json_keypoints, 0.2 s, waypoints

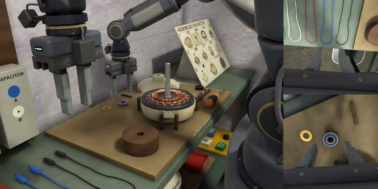R 620 -110 73, 0 0 -100, -26 -96 -1, 58. L 394 298 230, 0 0 -100, 0 -100 0, 34. Base. Camera 60 577 405, 53 -77 -37, -83 -56 -3
{"right": {"points": [619.4, -111.0, 192.9, 630.3, -72.7, 73.1, 609.7, -148.2, 72.7]}, "left": {"points": [393.9, 298.5, 349.8, 393.5, 271.7, 229.8, 393.6, 325.3, 229.8]}, "base": [0.0, 0.0, 0.000]}

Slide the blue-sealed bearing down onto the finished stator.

{"right": {"points": [620.2, -110.5, 187.2, 631.2, -72.3, 67.4, 610.7, -147.7, 66.9]}, "left": {"points": [394.2, 298.5, 349.7, 393.8, 271.6, 229.8, 393.9, 325.2, 229.7]}, "base": [0.1, 0.0, 0.000]}
